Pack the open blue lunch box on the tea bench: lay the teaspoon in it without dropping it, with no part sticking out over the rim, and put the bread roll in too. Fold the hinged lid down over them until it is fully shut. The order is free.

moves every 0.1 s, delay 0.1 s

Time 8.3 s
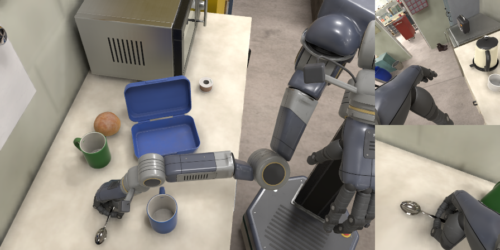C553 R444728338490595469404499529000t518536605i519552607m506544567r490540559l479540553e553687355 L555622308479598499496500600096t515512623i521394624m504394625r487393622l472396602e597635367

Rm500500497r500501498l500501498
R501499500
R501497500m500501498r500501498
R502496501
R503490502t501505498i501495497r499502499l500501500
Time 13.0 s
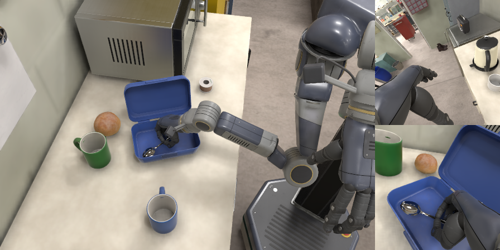C553 R480727400477596482435499576000t517537606i519552608m507544568r490542561l479540555e580704366 L555622308479598499496500600096t515512623i521394624m504394625r487393622l472396602e597635367

hold
Rt501502499i500499500
Rt500501500i500499500m500499501r500500501l500500501
R501500500t500499500i500501500
Rt500497500i500503500
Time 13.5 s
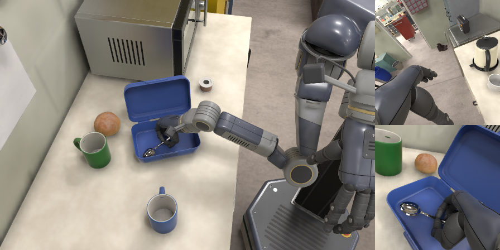C553 R480727400477596482435499576000t517536606i519553608m507544568r490541560l478540555e580704366 L555622308479598499496500600096t515512623i521394624m504394625r487393622l472396602e597635367

Rt500496500i499504500
Rt500492502i499510500m500500502r500500501l500500501
Rt500494501m500499503r500500502l501499502
Rt500499500m500500505l501498503
Rr500500502
Rm500501503r500500502l500500502
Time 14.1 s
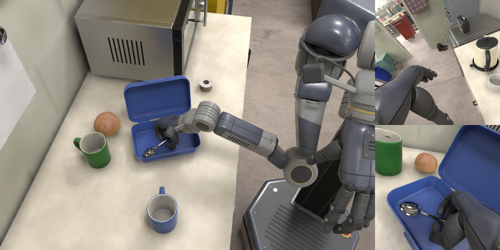C553 R480727400477596481435499576008t517531606i518563608m507543573r490541563l479538558e580704366 L555622308479598499496500600096t515512623i521394624m504394625r487393622l472396602e597635367

Rr500500502
Ri500499500r500500502l500500501
R501498500l500500501
Rr500499501
Rm499500501r500499501
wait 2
R501495501
